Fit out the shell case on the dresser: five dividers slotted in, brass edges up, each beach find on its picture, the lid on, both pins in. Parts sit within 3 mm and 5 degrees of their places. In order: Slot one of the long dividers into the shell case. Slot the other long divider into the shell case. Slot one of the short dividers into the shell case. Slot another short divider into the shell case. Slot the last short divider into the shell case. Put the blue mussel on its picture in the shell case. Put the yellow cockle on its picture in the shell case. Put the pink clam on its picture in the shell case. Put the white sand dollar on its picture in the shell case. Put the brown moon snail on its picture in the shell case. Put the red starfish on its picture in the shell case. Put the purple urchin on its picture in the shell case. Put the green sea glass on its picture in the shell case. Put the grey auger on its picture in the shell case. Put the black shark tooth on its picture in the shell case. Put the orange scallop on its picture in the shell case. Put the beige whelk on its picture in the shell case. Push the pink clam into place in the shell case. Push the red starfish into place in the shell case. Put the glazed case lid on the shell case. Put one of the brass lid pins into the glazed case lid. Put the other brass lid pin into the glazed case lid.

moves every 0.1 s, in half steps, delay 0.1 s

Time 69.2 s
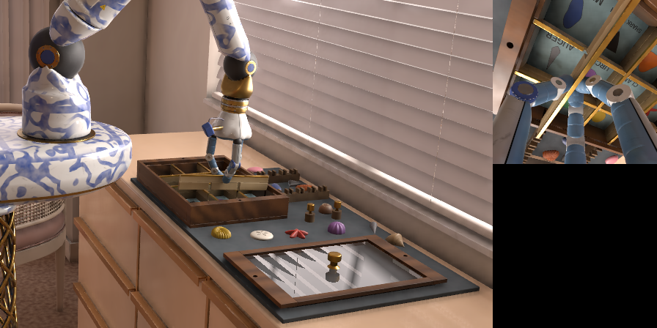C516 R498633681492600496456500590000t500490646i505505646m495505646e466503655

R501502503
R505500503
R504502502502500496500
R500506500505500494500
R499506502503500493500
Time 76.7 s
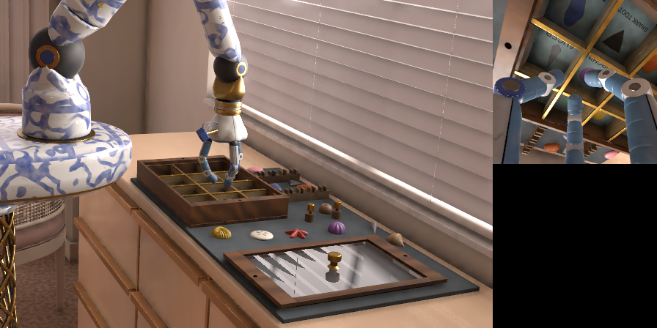C516 R498633680500600500455500589031t500476646i520512646m480512647e463502655

Rt500482500i517509500m484509500
Rt500482500i517509500m483509500
Rt500482500i517509500m483509500
Rt500482500i517510500m483510500
Rt500482500i517510500m483510500
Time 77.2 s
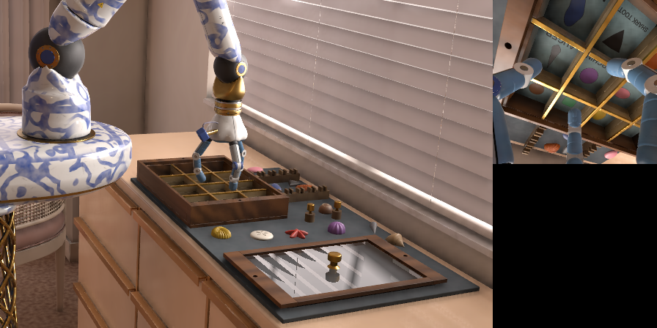C516 R498633680500600500455500589085t500449647i543525647m457525647e463502655

Rt500482500i517510500m483510500
Rt500482500i516510500m483510500
Rt500483500i515509500m485509500
R504498515498508504500t500490500m490506499
R508496535498520508500t500495500e514512509
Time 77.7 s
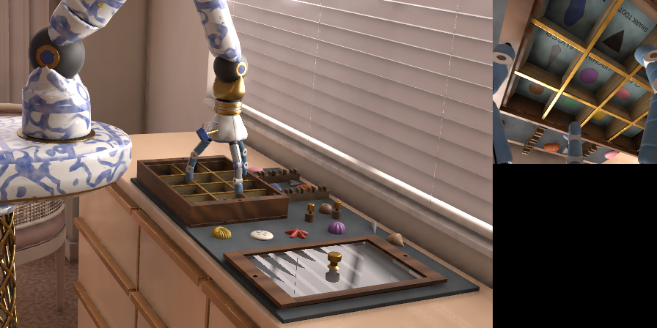C516 R498633681499600500456500590142t500421647i569540647m431540647e463502655

R516492560499534513500
R521490583500546515500
R524490600496556518500
R525490607494560522500
R526488614492562523500
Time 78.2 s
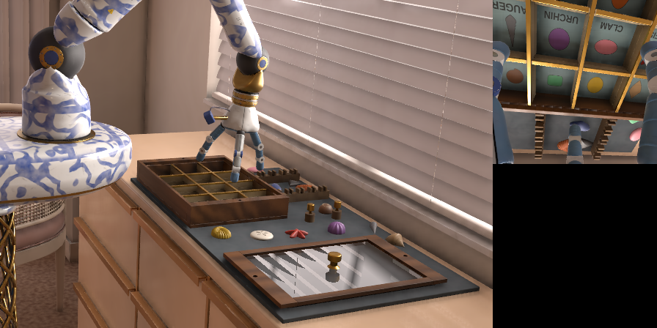C516 R502631702485599500496499600142t500418647i571541647m429541646e470508663

R527488612490562522500
R524490604488556521500
R520492593487550518500
R515494571490538513500
R512496545494524508500
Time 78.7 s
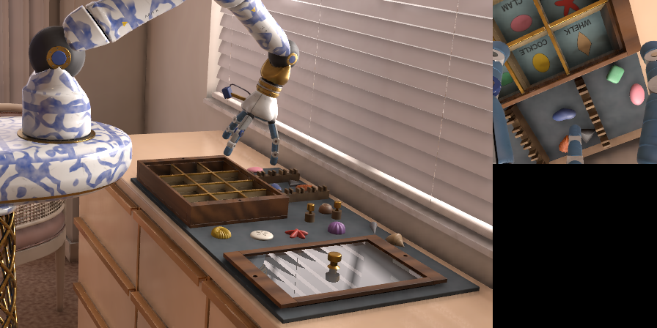C516 R508628730466594501545515588142t500418647i571541647m429541646e478523682

R506498520498512504500
R501500507500504500500
hold
hold
hold
hold
